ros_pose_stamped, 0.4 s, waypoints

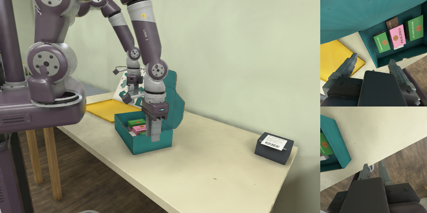R 330 -272 150, 0 0 -100, 0 -100 0, 30. L 404 112 169, 1 0 -100, -54 -84 0, 94. Base. Camera 64 -799 451, 46 83 -32, 88 -46 5
right_pose: {position: {x: 0.3305, y: -0.2717, z: 0.1504}, orientation: {x: -1.000, y: 0.000, z: 0.002, w: 0.001}}
right_gripper: {position: 0.0298}
left_pose: {position: {x: 0.4036, y: 0.1116, z: 0.1692}, orientation: {x: -0.959, y: 0.284, z: -0.004, w: 0.000}}
left_gripper: {position: 0.0940}
base: {forward: 0.0000, left: 0.0000, turn_left: 0.000}

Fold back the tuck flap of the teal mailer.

right_pose: {position: {x: 0.3299, y: -0.2716, z: 0.1505}, orientation: {x: -1.000, y: 0.000, z: 0.001, w: 0.001}}
left_pose: {position: {x: 0.4308, y: 0.1511, z: 0.2411}, orientation: {x: -0.816, y: 0.578, z: -0.020, w: 0.022}}
base: {forward: 0.0001, left: 0.0005, turn_left: 0.000}
